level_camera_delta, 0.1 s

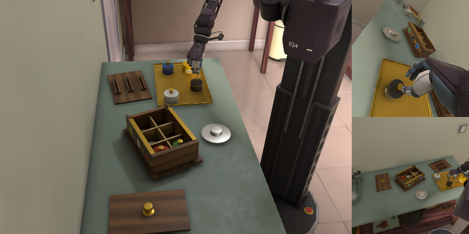R 100 808 1345, 0 100 0, -42 0 -91, 23, tips 13 21 105, 20 57 106, 5 57 105, -8 34 56, -18 33 50. Base. Camera 914, 0 62 78, 100 -1 0

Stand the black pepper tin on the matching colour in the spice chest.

R499501498500500500501t500499500i500500500m500500500r500500500l500500500 B500500500
